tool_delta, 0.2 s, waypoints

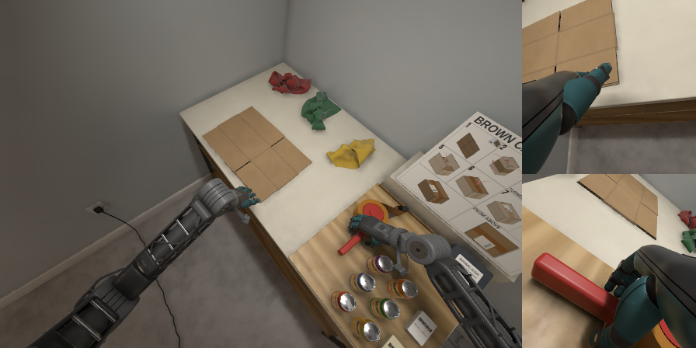R 352 756 154, 0 100 -1, -61 1 79, 54, tips 15 13 124, 21 81 125, 4 82 125, -12 82 122. L -77 692 209, -14 94 -31, -41 -34 -85, 28, tips 55 -104 74, 26 -141 100, 5 -153 102, -17 -145 97. Base. Head 10 62. Camera 1598, 0 88 47, 100 0 0

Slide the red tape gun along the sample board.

R500500510500500500501t500500500i500500500m500501500r500500500 L500500500t500500501i500497496m500500500 B500500500
